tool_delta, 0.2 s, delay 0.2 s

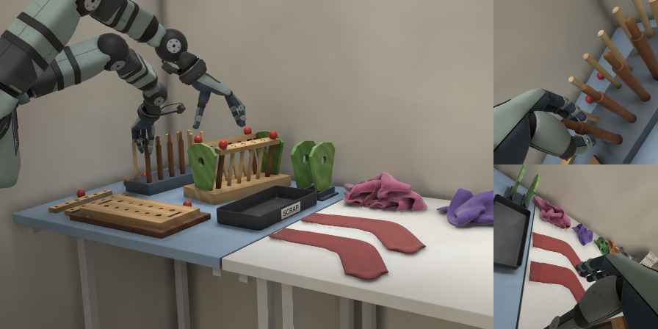R -74 244 1577, 0 100 0, 97 0 26, 81, tips 13 -10 103, 18 89 104, 3 90 105, -11 90 102. L -316 396 2098, 0 100 0, 60 0 -80, 20, tips 13 -23 105, 20 -55 105, 5 -55 105, -9 -33 56. Base. Camera 531, -1 21 98, 100 4 0

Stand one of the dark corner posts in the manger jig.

R500500500 L500500499500500500486t500493500i500508500m500508500r501500500 B500500500
